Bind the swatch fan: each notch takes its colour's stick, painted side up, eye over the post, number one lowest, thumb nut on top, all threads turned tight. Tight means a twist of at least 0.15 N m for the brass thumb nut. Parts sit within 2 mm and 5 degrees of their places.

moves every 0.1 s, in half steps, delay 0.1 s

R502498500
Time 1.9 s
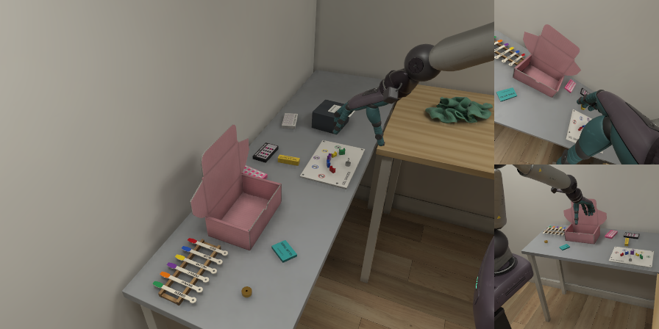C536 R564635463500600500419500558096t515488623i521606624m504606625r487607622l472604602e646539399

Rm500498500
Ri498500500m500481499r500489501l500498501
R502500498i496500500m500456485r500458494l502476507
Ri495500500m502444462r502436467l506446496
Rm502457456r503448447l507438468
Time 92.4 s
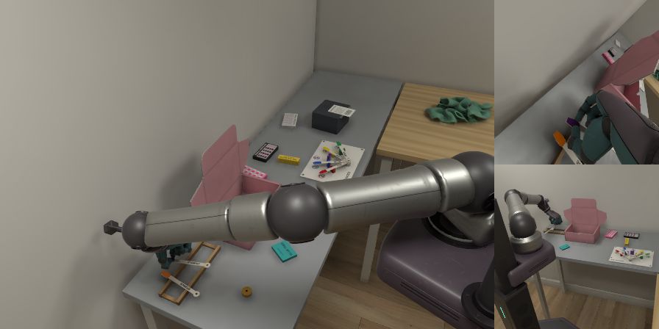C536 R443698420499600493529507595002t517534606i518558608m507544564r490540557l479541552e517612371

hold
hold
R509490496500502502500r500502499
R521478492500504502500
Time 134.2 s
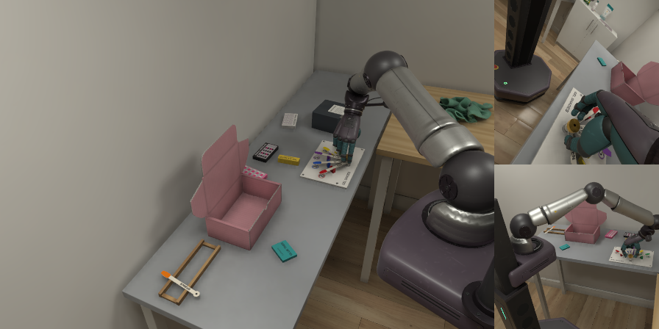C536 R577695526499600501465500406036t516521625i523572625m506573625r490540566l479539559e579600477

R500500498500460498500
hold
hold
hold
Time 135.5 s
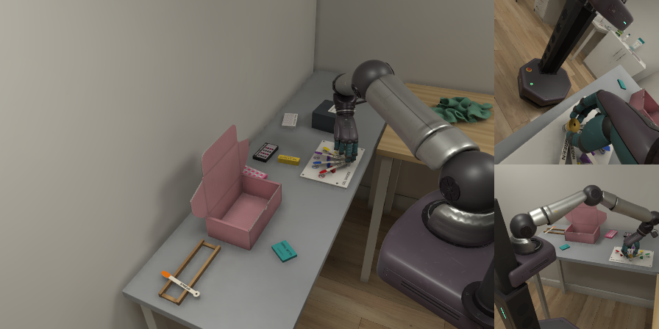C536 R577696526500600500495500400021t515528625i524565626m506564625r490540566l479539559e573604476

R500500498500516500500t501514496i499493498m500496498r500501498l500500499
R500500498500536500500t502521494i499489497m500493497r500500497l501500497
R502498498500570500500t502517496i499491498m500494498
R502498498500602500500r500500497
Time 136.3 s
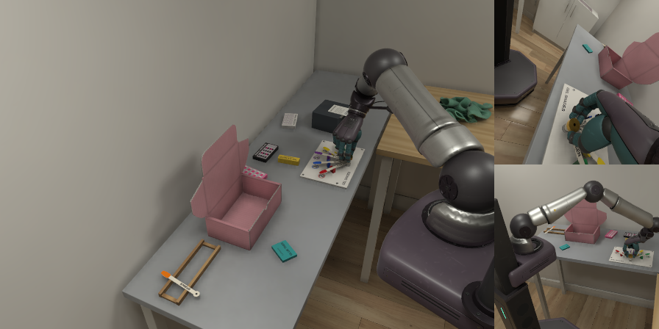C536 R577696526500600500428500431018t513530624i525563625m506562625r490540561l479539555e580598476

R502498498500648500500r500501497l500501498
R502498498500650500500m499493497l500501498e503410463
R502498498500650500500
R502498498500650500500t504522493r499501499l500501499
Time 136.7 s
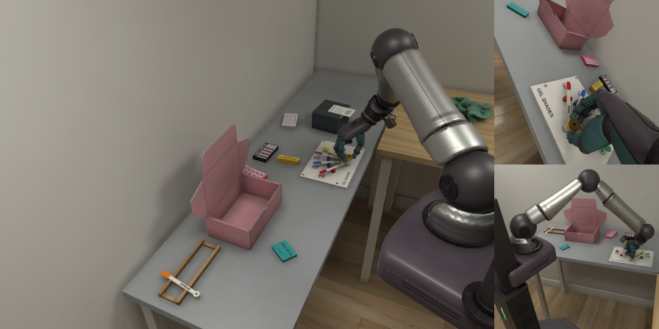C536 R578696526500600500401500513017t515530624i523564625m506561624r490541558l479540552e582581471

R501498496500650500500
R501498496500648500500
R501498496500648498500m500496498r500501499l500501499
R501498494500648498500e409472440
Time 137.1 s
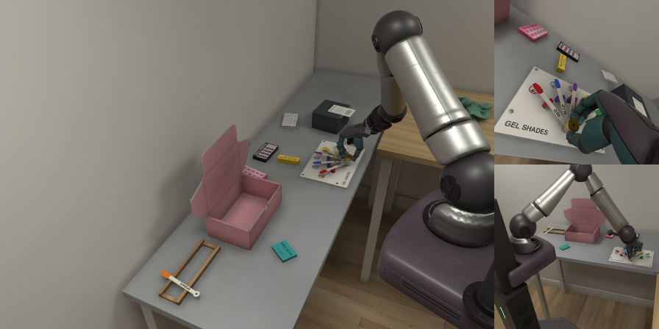C536 R578696526499600500433500574017t515529625i523563625m505560624r490541557l478541552e579573465

R501498494500650498500
R501498494500650498500
R501498494500650500500
R499498494500650500500
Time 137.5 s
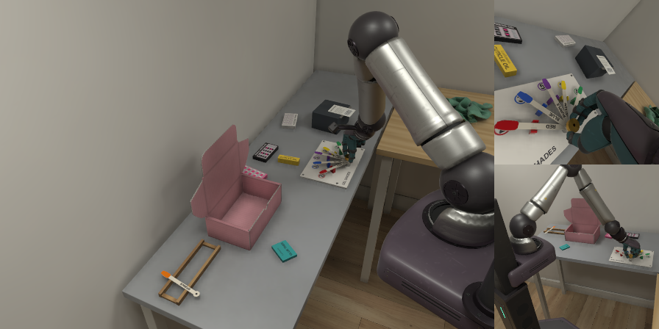C536 R578696526500600499506501600017t515529625i523563625m506560624r490542556l478542551e564570456

R499498496502650500500e386564449
R497498496502650498500
R497498496500648498500
R498498498500648498500
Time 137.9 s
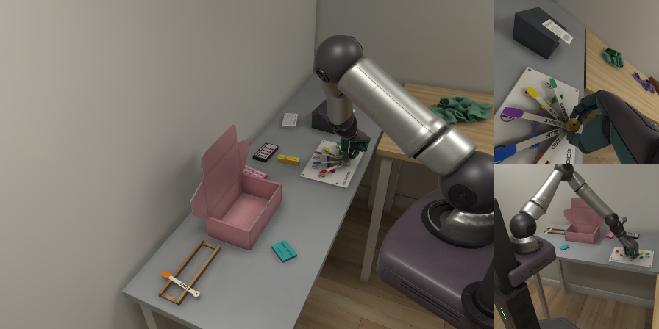C536 R578696525499600500576501565017t514529625i523563625m506561624r490542556l478542551e545578447

R498500498500648498500
R498500498500650498500
R498500498498650500500
R498500498498648500500
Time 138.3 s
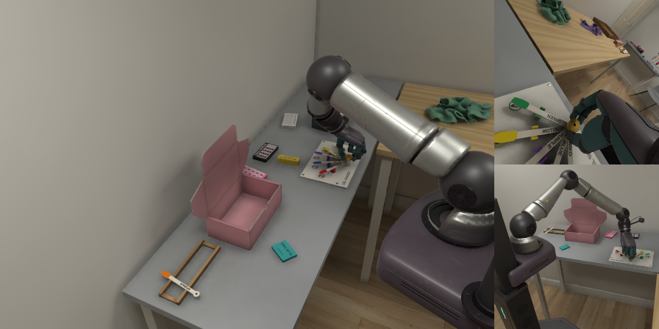C536 R577696525500600501600500490017t513530624i523563625m505561624r490542556l478542551e542591452

R500500500498646500500
R500500500498638500500
R502498500496614501500
R502498500496586501500
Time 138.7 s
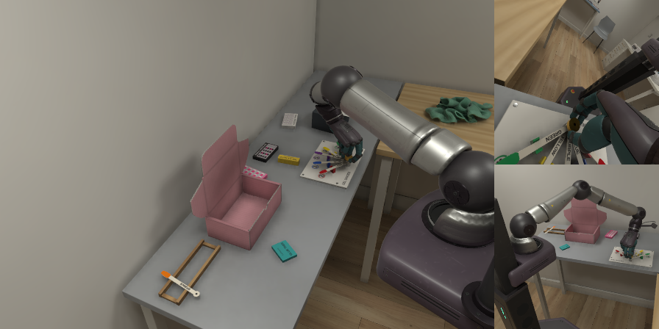C536 R577696526500600501564501424017t514531624i523564625m505562624r490542556l478542551e552602465

R502498498498552500500
hold
Ri498487496m500494499r500501499
hold
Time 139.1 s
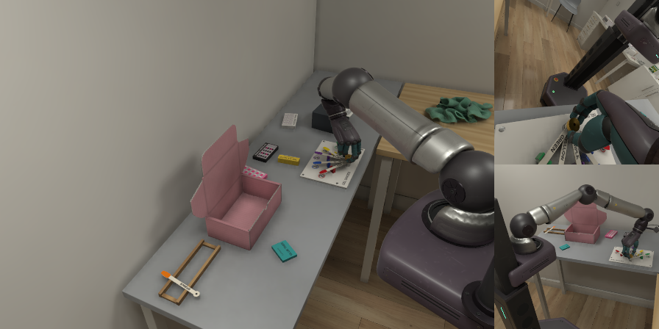C536 R577696526500600500540500408017t514531624i523564625m505562624r490542556l478542551e560606471

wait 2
Rt502511497i499493498m500497499
Rt499500500i500499500m500500499
Rt500498500i500502500m500502500
Rt500496500i500505500m500505500
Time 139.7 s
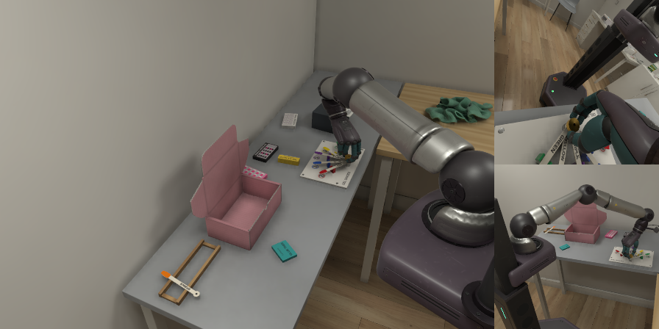C536 R577696526500600500539500408020t514529625i524564626m505562624r490543556l478542551e561606471

Rt501492500i500509500m500510501r500499502l500499501
Rt501492500i500507500r500498506l501497503
Rt501495500i500504500r500499504l501498505
Rt501499500m501501500r500499503
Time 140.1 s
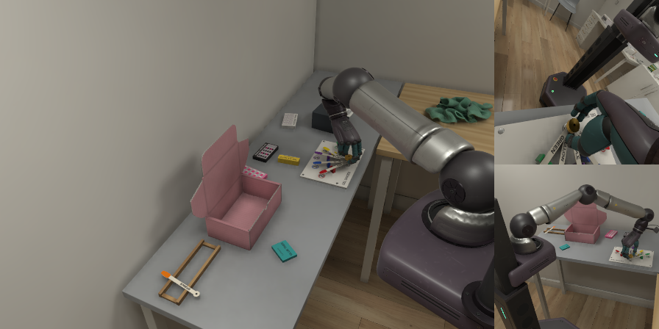C536 R577696525500600500539500408034t514522625i524572626m505570625r490542558l478541552e561606471

Ri500499500m501500500r500499505l500500502
Rt500501500l500500502
Rr500500504
Rr500500502l500500502
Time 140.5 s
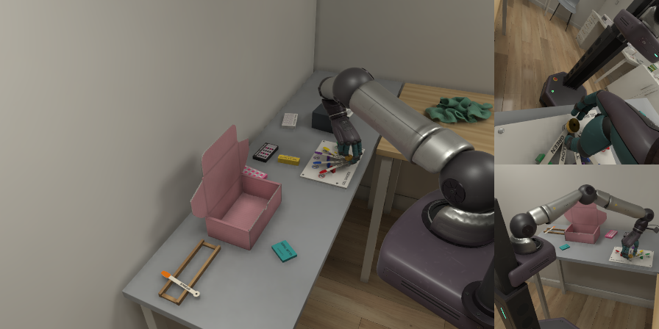C536 R577696526500600500539500408036t515521625i524572626m506572625r490540564l478539556e561606471

R502498500500492502500
R502498498500478502500l500500502
R502496498500448500500
R502494498500414500500
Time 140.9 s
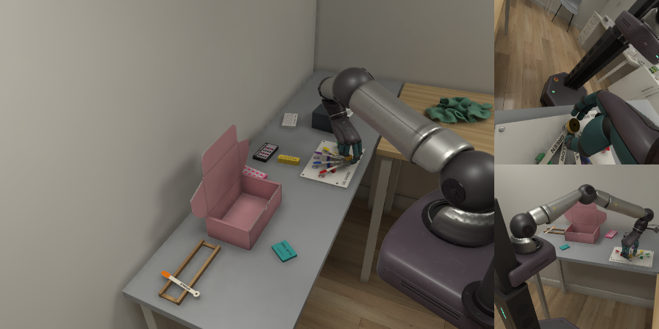C536 R577696526500600500542500409036t515521625i524572626m506572625r490540566l478539558e560606471

R499492496500384500500l501500501
R501494496500366500500
R501494496500356500500
R504496497500352498500e441420416
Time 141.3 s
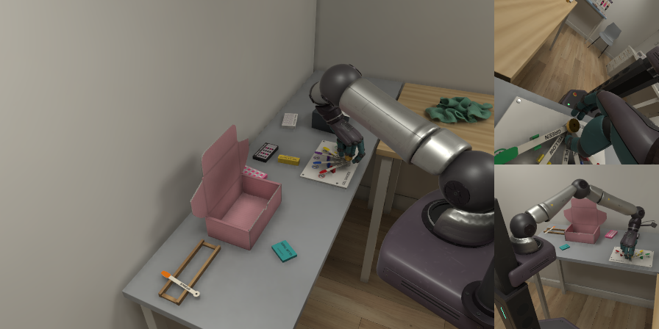C536 R577696526499600500582501443036t515521625i524572626m506572625r490540566l479539559e550600463

R504496497500352498500
R501498496500352498500
R501498496502350500500
R499498496502350500500
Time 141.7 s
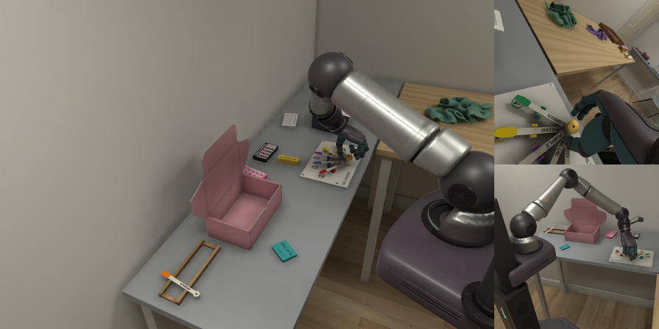C536 R578695526499600499598501518036t515521625i524572626m506572625r490540566l479539560e542587450

R499498496502350500500
R500498498500352500500
R500500498500352502500
R500500498500352502500e645442566
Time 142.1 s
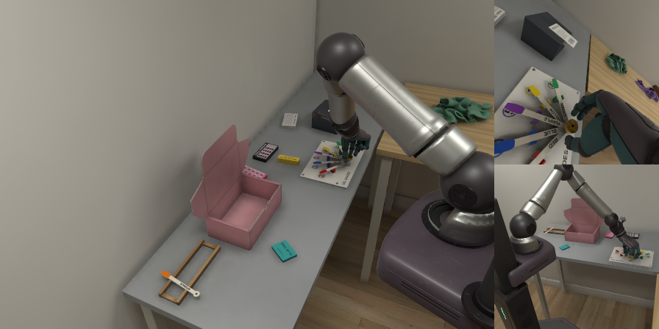C536 R578695526501600499555501583036t515521625i524572626m506572625r490540566l479539560e548576448

R500498498503352504500
R497496496503356504500e665474566
R498496498501358504500e648494559
R498494498501358504500
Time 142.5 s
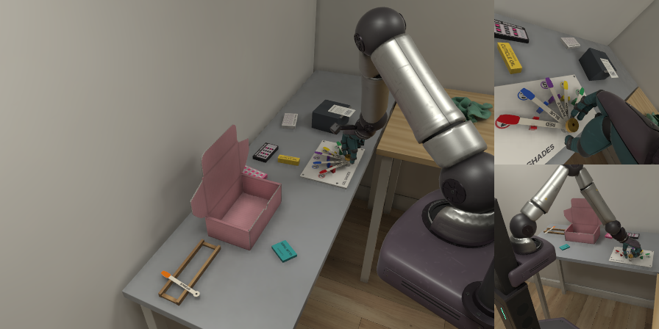C536 R578696526502600499479501598036t515521625i524572626m506572625r490540566l479539560e570568458

R502498498498356502500
R505500495498354502500
R507502493496352501500
R509500492496352501500
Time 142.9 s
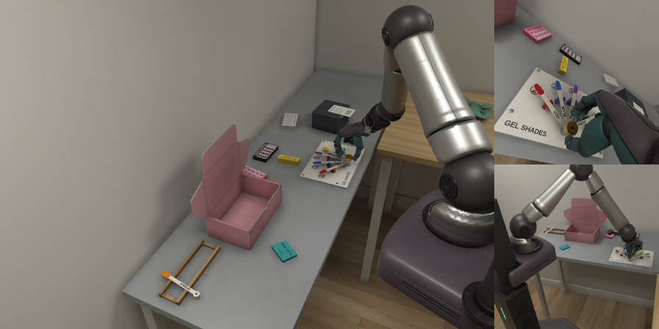C536 R577695527501600501412500547036t515521625i524572626m506572625r490540566l479539560e586574468

R507500495498352500500
R507500495498352500500
R506500497498354498500
R504502497498356498500
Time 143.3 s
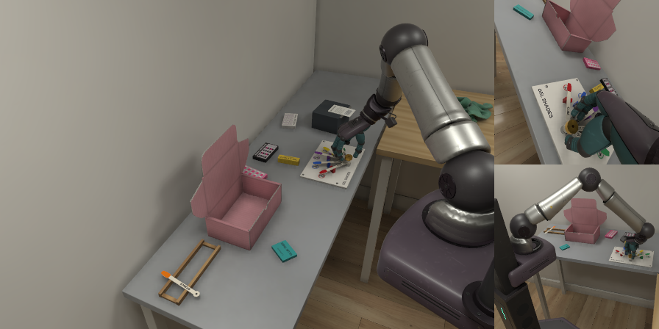C536 R577695526500600501402500478036t515521625i524572626m506572625r490540566l479539560e586584473

R502502498498370498500
R501502496498394500500
R501502496500426500500
R502500498500458500500
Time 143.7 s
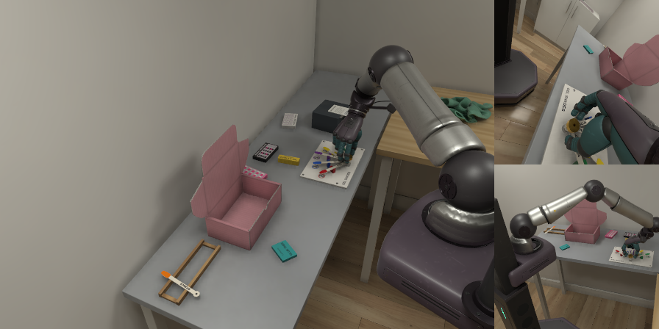C536 R577696526500600500442500419036t515521625i524572626m506572625r490540566l479539560e582597477

hold
hold
hold
hold
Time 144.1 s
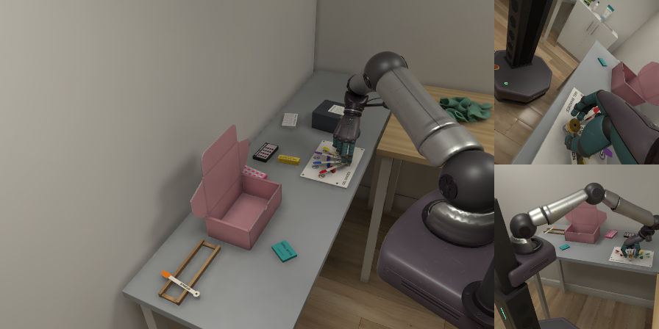C536 R578696526500600500457500410036t515521625i524572626m506572625r490540566l479539560e580600477

R498498498t500506500i500494500m500495500
R496498499
Rt500506500i500494500m500495500
Rt500505500i500494500m500495500
Rt500505500i500494500m500495500
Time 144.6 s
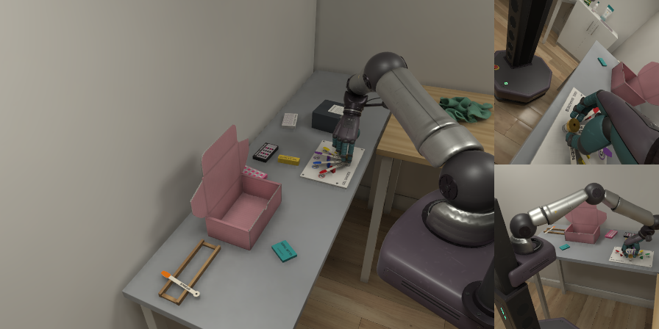C536 R577696526500600500457500410025t515527625i524566626m506567625r490540566l479539560e580600477

Rt500500499i500499500m500495500
Rt500500499m500495500
R500500498500502500500t500503499i500497499m500499500e509500502
R500500498500516500500t501511498i499492498m500497498r500500499l500500499
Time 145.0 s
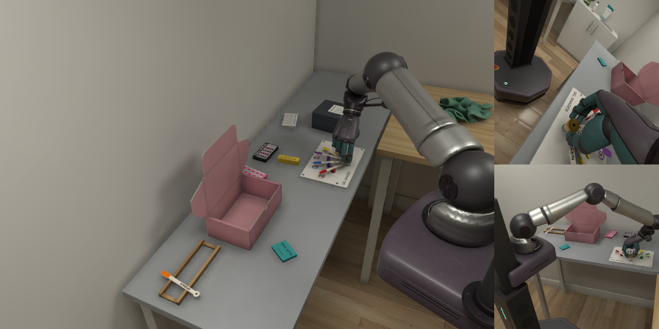C536 R577696526500600500457500410021t515527624i524565626m506562626r490540566l479539560e580600477

R502498498500536500500t501518496i499489497m500495497r500500497l500500497
R502498498500570500500t502518495m499494497
R502498498500600500500i498490497r500500497
R502498498500626500500m499494497r500500497l501501498
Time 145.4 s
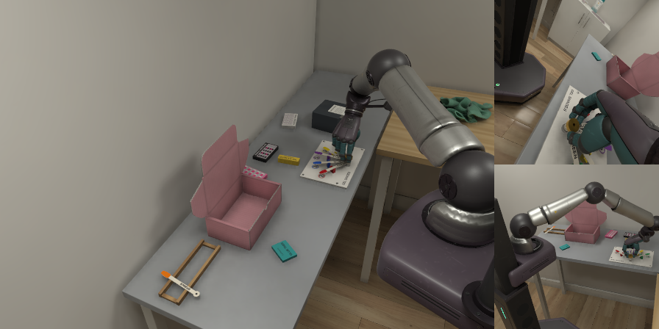C536 R577696526500600500444500417018t513529624i525563626m506561625r490540563l479539557e583598477

R502498498500638500500t505519494i497489496m500493497l501501498e526416475
R502498498500646500500t505521493i498488496m500493497r500500497l501501498
R502498498500648500500t505523493i498487496m500492497r500500497l500500498
R501498496500648500500m500493497l500500498
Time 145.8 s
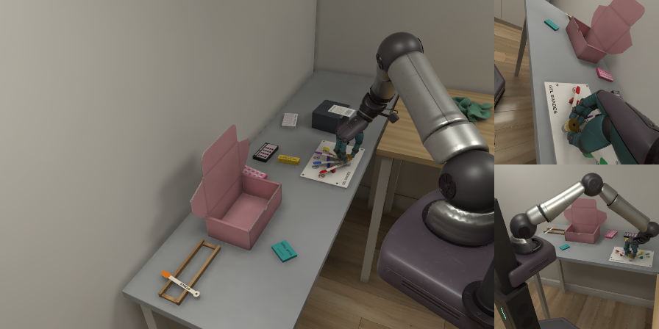C536 R577696526500600500402500483017t513529624i524562626m506560624r491540560l479540555e587583472

R501498496500648500500t505523492r500501498l500500498
R501498496500648500500l500501498
R501498496500648500500
R500500492500644500500t506524492r499501499e444454452
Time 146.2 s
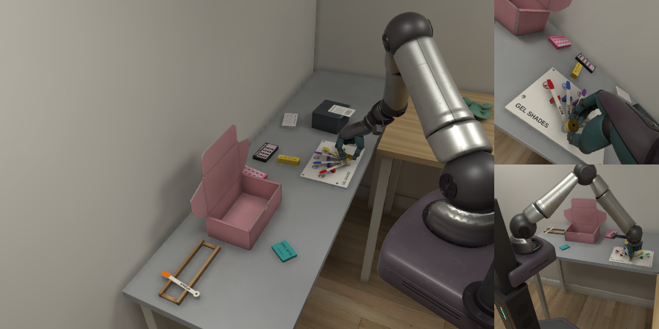C536 R577696527500600500413500550017t513529624i525561626m506559624r491540558l479541552e586574467

R500500490498638498500e396476447
R500500490498636498500e356500438
R498498492500640498500t507524492r500501499l500501499e330522429
R498498492500644498500
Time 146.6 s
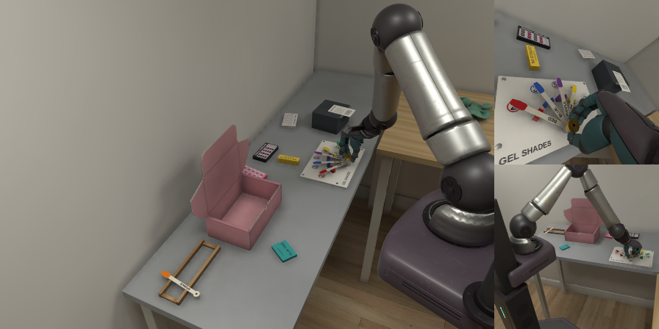C536 R578696526499600499472501596017t513529624i525561626m506560624r490541557l479541552e574568460

R497498493502648498500
R495498495502648500500e364570437
R493498495502648500500
R493498497502648498500
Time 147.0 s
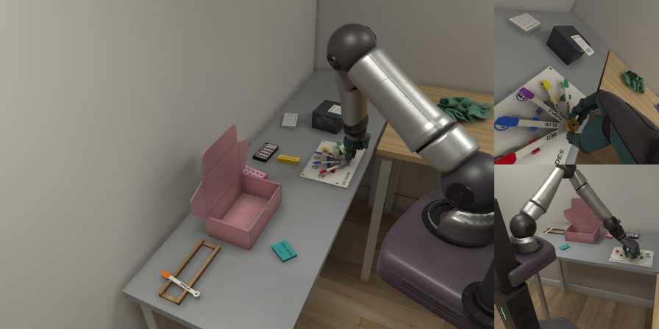C536 R578696525499600499548501588017t515529624i525563626m506560624r490542556l478542551e549575449

R494498499500648498500i497486495m500494498r500501499
R494500499500648498500
R494500501500648500500
R494500501500648500500
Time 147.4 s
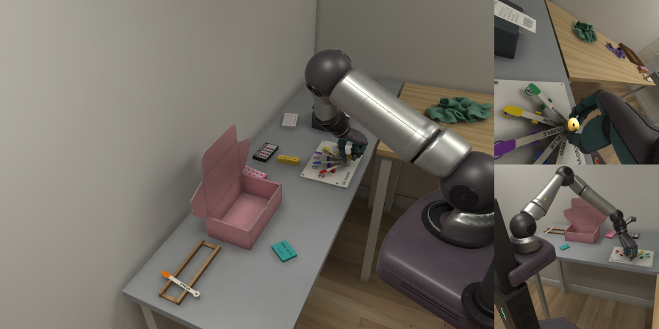C536 R578696525499600500596501526017t514529624i525562626m506560624r490543556l478542551e540587448

R494500501498648500500
R496500503498646500500
R496500503498642500500
R498500502498620500500
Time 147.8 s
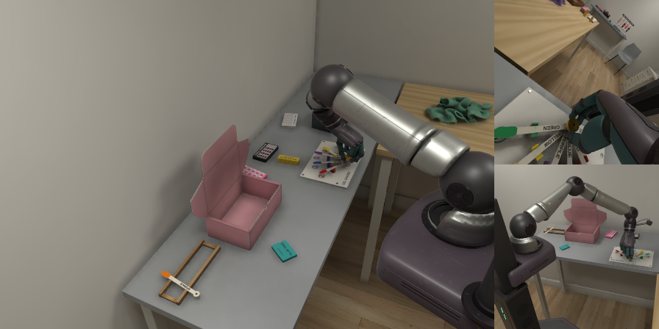C536 R577696525500600501586501449017t514530624i525563626m506560625r490543556l478542551e547600460

R500500502498594500500
R500498502498560500500
hold
R502500500500514502500
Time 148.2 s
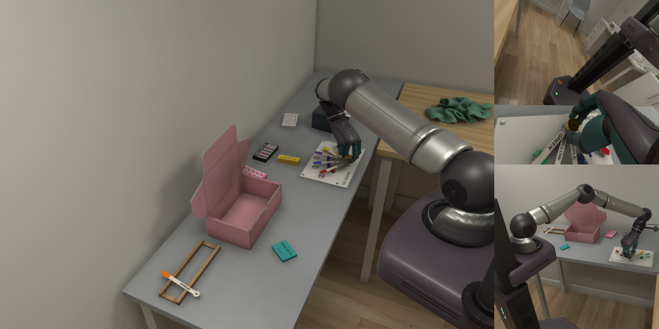C536 R577696525500600500545500411017t515530624i525563626m506560625r490543556l478542551e558607470

R502500500
hold
hold
Rt504515496i498490497m500496498
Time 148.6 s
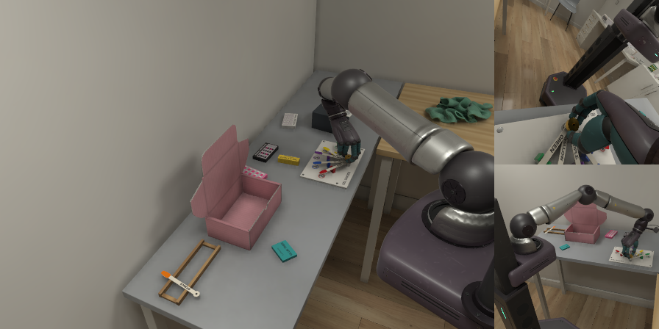C536 R577696525500600500539500408017t515530624i525563626m506560625r490543556l478542551e560607471

Rt501504499i499498499m500499499
Rt500498500i500502500m500501500
Rt500496500i500503500m500503500
Rt500494500i500507500m500507500r500500501l500500501
Rt501491500i499509499m500511500r500499504l500498504
Rt500495500i499506499r500497505l500499503
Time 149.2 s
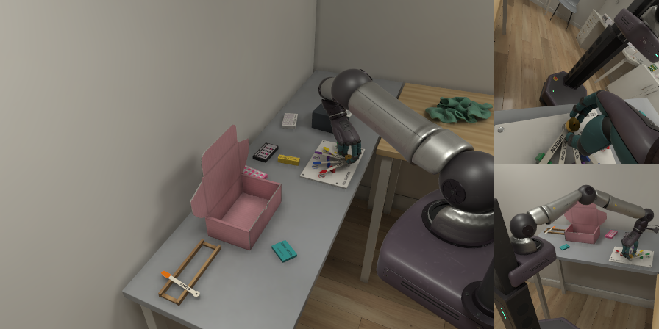C536 R577696526500600500539500408031t515523624i525570626m506568625r490542557l478542552e560607471

Ri499502500m500505501r500498506l500499504
Rm500501500r500499503
Rt500501500i500499500m500499500r500500502l501498504
R502498498500496500500m500499500r500500502
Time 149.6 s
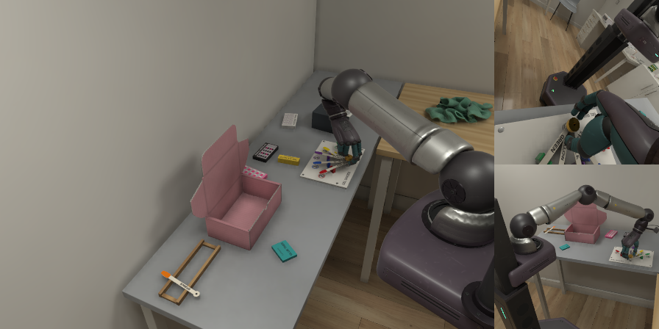C536 R577696526500600500539500408037t515521624i524573626m506573625r490540562l478541556e560607471

R502496498500482500500l501499503
R502496498500460500500r500500502
R502494500500428500500r500500502
R502492500500398500500r500500502l500500501e424468441
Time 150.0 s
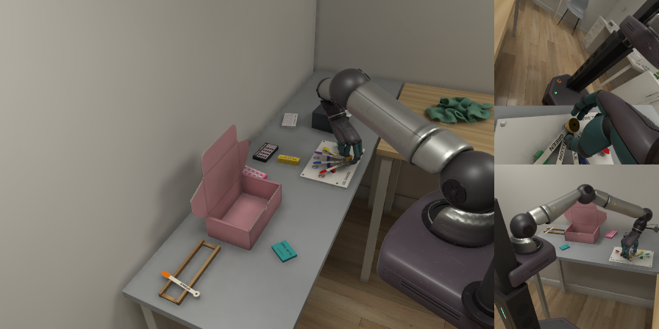C536 R577696526499600500550500413035t515522624i524572625m506572625r490540564l479539559e558606470

R504492499500376500500
R504494497502364498500
R504494497502358498500
R504496497502356498500
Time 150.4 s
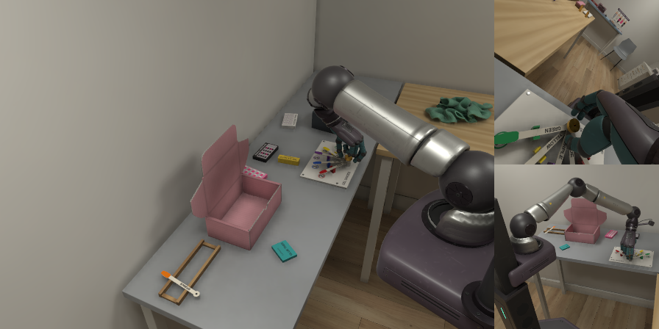C536 R577696526499600500592501461035t515522624i524572625m506572625r490540566l479539560e546600460

R504496497500354498500
R502498498500354498500
R502498498500354498500
R501498496502356500500
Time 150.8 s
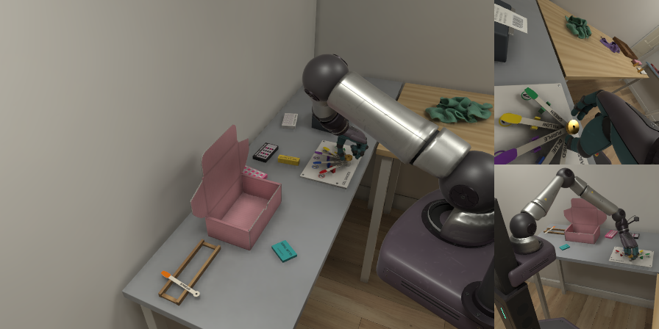C536 R578695526499600499593501537035t515522624i524572625m506572625r490540566l479539560e539588448

R501498496502356500500
R502498498502356502500
R500498498500356502500e651422565
R498498498500360502500
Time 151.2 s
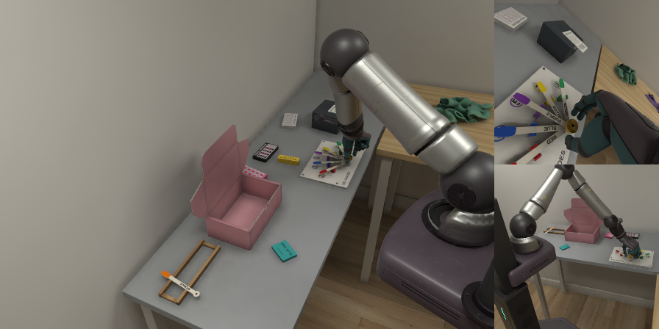C536 R578696526501600498541501591035t515522624i524572625m506572625r490540566l479539560e548575448

R496496499501368504500
R496496499501378506500
R498494502503388506500e670488549
R500492502503394504500e611508538
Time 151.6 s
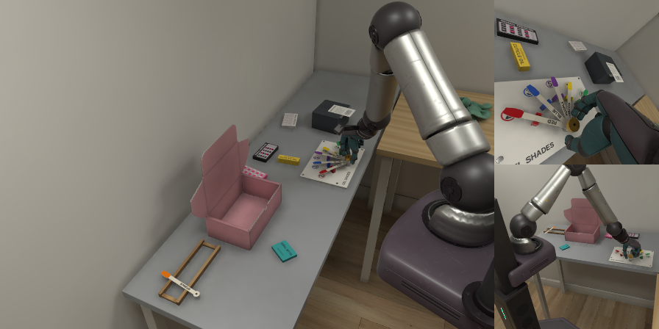C536 R578696526501600499465501594035t515522624i524572625m506572625r490540566l479539560e582566461

R502494500503396504500e561522531
R502500498498390502500
R503504495498382500500
R507506495496392501500
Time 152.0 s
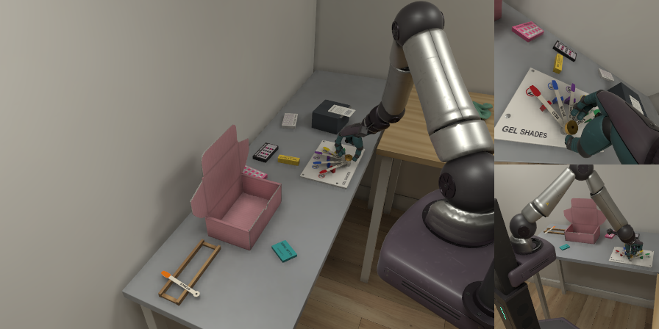C536 R577695527500600501423500564035t515522624i524572625m506572625r490540566l479539560e589569465

R507504493498412500500
R507502495498444500500
hold
R502500498500488500500
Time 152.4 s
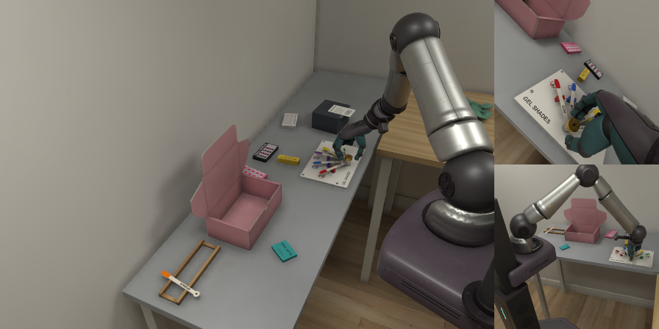C536 R578696526500600500403500524035t515522624i524572625m506572625r490540566l479539560e591576470

hold
hold
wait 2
R500498498t500502500i500498500m500498500
R498496498t500505500i500495500m500495500
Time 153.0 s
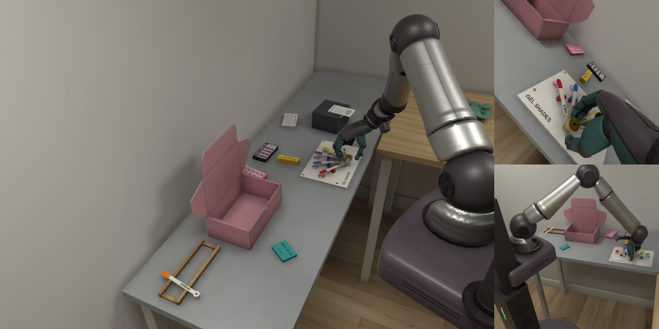C536 R578696526500600500402500521035t515522624i524572625m506572625r490540566l479539560e591577470

hold
Rt500505500i500495500m500495500
Rt500504500i500495500m500495500
Rt500504500i500495500m500495500
